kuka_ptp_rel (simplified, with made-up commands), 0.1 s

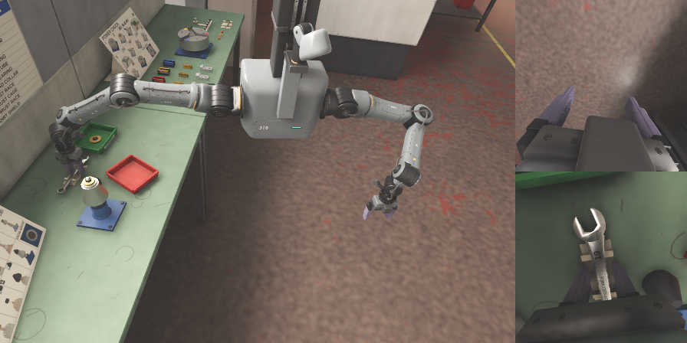R joints 151 71 100 59 28 45 126, 65 -865 918, 0 0 -100, 21 98 0, 40. L joints -10 82 -11 119 -75 -18 117, 298 444 843, 0 0 -100, 0 -100 0, 94. Torso joints 424. Base. Camera 1147 -259 2043, -68 12 -72, 9 99 8

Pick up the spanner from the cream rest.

R: GRIP(0.0)
